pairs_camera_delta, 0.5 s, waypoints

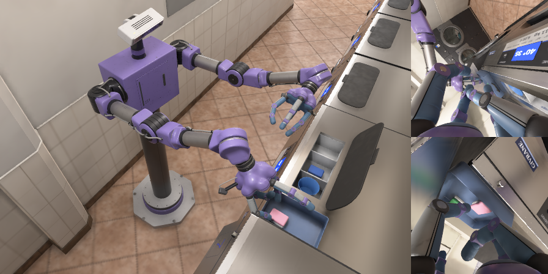R 221 226 957, 52 77 37, 54 -63 56, 55, tips 0 -40 179, -26 0 113, 0 35 179, -139 0 161. L 310 -44 1163, -59 79 -16, 10 27 96, 0, tips 0 -26 162, 40 0 179, -1 -35 190, -32 -4 190. Camera 2217, 1 -66 -75

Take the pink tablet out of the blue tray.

R: position x=+5 y=+17 z=+15 rotation rx=+0.1 ry=+0.1 rz=+0.1 grip=-1 thumb thumb_x=+0 thumb_y=+0 thumb_z=+0 index index_x=+0 index_y=+0 index_z=+0 middle middle_x=+0 middle_y=+1 middle_z=+0 ring ring_x=-1 ring_y=+0 ring_z=-1 | L: position x=+0 y=+0 z=+0 thumb thumb_x=+0 thumb_y=-3 thumb_z=-3 index index_x=+1 index_y=+0 index_z=+1 middle middle_x=+0 middle_y=+3 middle_z=-1 ring ring_x=+0 ring_y=+0 ring_z=+0
